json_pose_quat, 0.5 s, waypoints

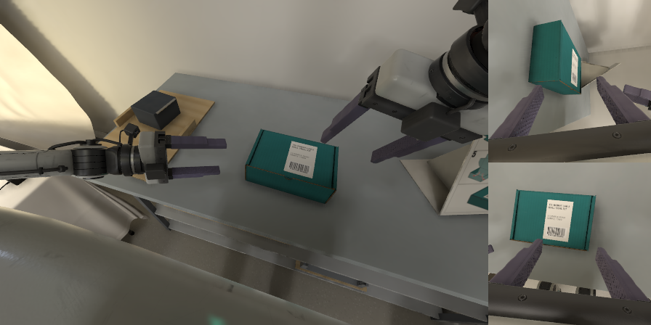R 429 -102 231, 32 18 -93, -4 -98 -20, 90. L 405 172 124, 50 -83 -25, 13 -22 97, 90. Base. Head 17 52. Camera 142 22 484, 59 18 -79, 29 -96 0
{"right": {"position": [0.429, -0.102, 0.231], "rotation": [0.099, -0.982, 0.036, -0.158], "gripper": 0.090}, "left": {"position": [0.405, 0.172, 0.124], "rotation": [0.588, 0.763, 0.213, 0.166], "gripper": 0.090}, "base": [0.000, 0.000, 0.000], "head": [0.298, 0.908]}

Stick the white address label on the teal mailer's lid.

{"done": true}
